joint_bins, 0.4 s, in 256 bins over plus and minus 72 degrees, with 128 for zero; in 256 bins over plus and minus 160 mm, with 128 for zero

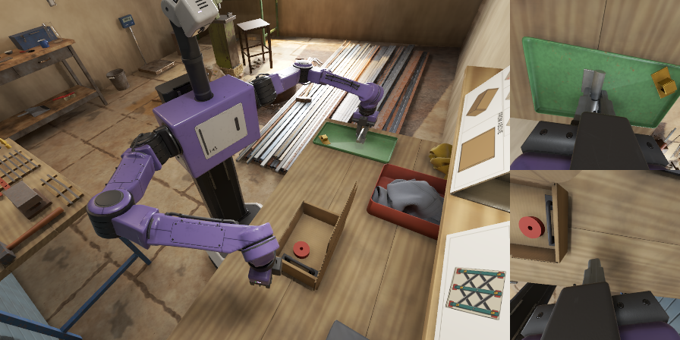R joints 105 39 69 86 -49 -95 36, 565 -199 137, 0 0 -100, 60 -80 0, 0. L joints 115 106 61 101 -65 -104 -44, 356 580 74, 0 0 -100, -96 -28 0, 17. Torso joints 710. Base. Camera 791 -317 815, -60 38 -71, 63 76 -13

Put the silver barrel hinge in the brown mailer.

128 128 128 128 128 128 128 1 125 118 140 149 142 114 184 0 128 128 128 128
